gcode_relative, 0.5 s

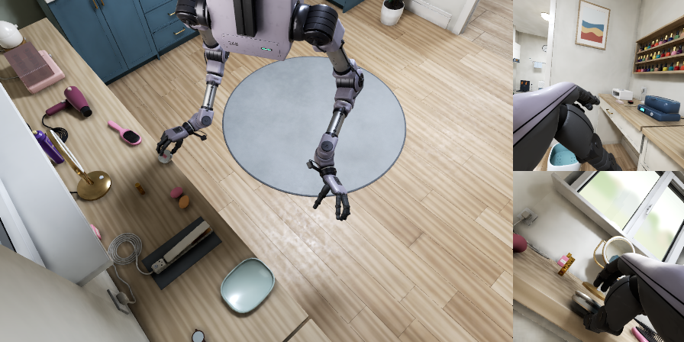R 292 -381 35, 65 -41 -65, 55 -34 76, 47, tips 15 15 124, 23 77 125, 5 78 125, -11 40 66, -27 37 60. L 419 387 128, 82 -7 -57, -37 -82 -43, 96, tips 15 12 123, 26 -105 124, 5 -106 125, -16 -106 122, -40 -102 103. Base. Camera 1028 376 1335, -49 -21 -84, -31 95 -6

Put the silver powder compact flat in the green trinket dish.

T1 G91 G1 X2.2 Y-1.7 Z6.2 A0.3 B0.4 C0.0 S37.3
T1 M100 (thumb) -0.2 4.4 -0.4
T1 M100 (index) 0.1 -4.5 0.0
T1 M100 (middle) 0.0 -4.5 -0.3
